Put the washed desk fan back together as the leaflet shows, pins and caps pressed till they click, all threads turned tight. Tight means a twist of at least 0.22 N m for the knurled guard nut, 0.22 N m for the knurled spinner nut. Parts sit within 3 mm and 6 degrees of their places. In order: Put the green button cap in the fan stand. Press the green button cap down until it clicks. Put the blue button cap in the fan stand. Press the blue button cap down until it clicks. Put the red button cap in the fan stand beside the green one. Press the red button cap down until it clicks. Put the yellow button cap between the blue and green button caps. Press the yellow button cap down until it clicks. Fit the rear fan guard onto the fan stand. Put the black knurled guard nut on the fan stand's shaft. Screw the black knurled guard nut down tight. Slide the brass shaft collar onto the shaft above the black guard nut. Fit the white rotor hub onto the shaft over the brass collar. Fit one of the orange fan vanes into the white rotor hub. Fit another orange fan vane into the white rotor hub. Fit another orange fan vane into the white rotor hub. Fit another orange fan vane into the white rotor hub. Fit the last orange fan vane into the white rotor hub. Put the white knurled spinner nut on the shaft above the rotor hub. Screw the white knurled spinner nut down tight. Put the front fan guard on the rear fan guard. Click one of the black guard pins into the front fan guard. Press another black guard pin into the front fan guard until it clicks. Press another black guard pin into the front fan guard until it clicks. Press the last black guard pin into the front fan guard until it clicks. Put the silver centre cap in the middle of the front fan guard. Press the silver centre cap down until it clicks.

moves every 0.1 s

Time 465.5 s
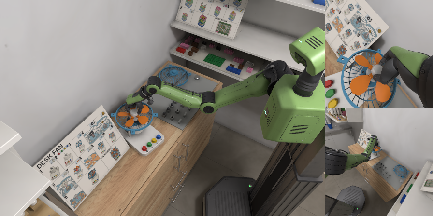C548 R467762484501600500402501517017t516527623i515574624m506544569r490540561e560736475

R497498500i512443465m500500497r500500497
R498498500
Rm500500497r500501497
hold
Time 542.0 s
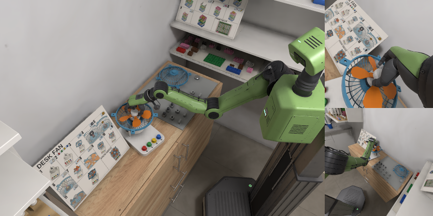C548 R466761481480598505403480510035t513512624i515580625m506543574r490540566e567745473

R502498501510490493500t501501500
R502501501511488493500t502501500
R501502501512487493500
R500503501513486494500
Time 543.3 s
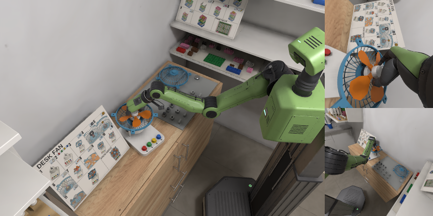C548 R467762484485591538407500462034t514513624i515580625m506543574r490540566e563741472

Rt501504500i500496500
Rt501505500i500495500
Ri500495500
Rt500504500i500495500
Rt500504500i500495500
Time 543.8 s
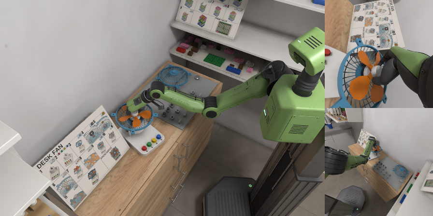C548 R467762484485591538407500462026t515518624i515574625m506543574r490540566e563741472

Rt500504500i500495500
Rt500501500i500499500
Rt500506499i500493499m500500499r500500499
Rt501515497i502485497m500500497r500500497
R500500500500500500500t502523494i503476493
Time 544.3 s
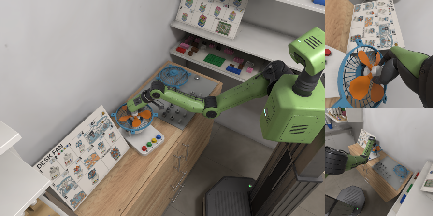C548 R467762484485591538407500462021t516521624i516570625m506543572r490540564e564741472

Rt502523494m500500497r500500497
R500500500t501525493i503477493m500500497r500500497
Rm500500497
R500500500498502499500m500500497r500500497
R500500501496505498500m500500497
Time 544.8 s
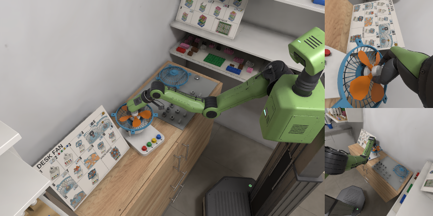C548 R467762483485592537407499463020t516522624i516569625m506543568r490541561e564741472

R499499501494507497500m500500497r500501497
R499499502493509497500
R499499502492510497500m500500497r500501498
R499499502492511497500
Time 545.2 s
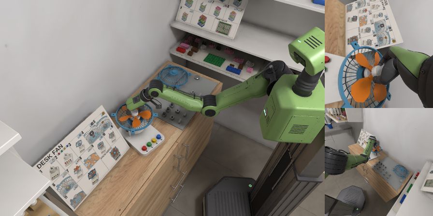C548 R467762483491595530404499473020t514521624i516569625m506543565r490541558e562739473

R499500503492511498500t504525493m500501498r500501498
R499500503492512498500
R499500503491513498500
R499500503491513499500
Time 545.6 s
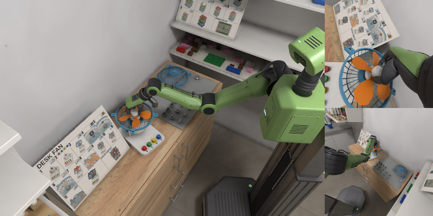C548 R467762483498599517400500492020t513521624i517568625m506544563r490542556e560737474

R500500503491513499500
R500500503491513500500t507525493i502479493m500501500r500501500
R500500503492513500500
R500499503492513501500
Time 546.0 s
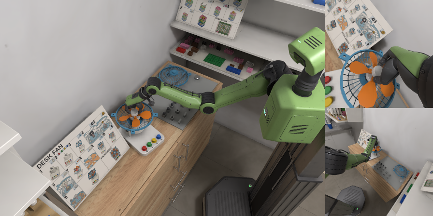C548 R467762484500600504401500511020t513522624i517569625m506545563r490543556e560736475

R500499503492513501500
R501499502492513502500
R501499502492513502500
R501499502492513503500
